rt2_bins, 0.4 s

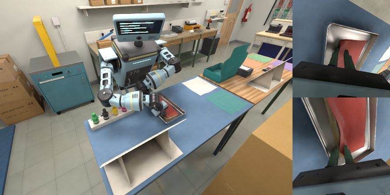R 546 -48 27, 0 46 -89, 1 89 46, 18. L 375 -42 28, 0 46 -89, -1 89 46, 17. Base. Camera 1049 -517 740, -66 41 -63, 53 85 -1

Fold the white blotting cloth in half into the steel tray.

0 128 126 131 128 128 128 213 128 126 131 128 128 128 211 128 128 128
